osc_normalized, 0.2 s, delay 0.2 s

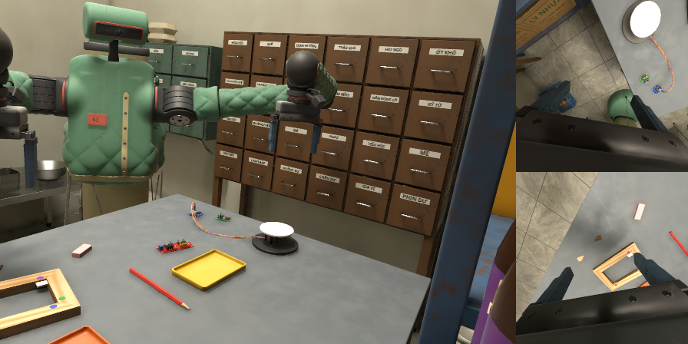R 879 -119 173, 0 0 -100, 0 100 0, 110. L 645 506 204, 0 0 -100, 0 -100 0, 110. Camera 1562 131 378, -93 29 -25, 27 96 10

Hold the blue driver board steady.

[-0.146, 0.157, -0.044, 0.109, -0.057, -0.250, -0.78, -0.032, -0.107, -0.039, 0.005, 0.013, -0.083, -0.71]
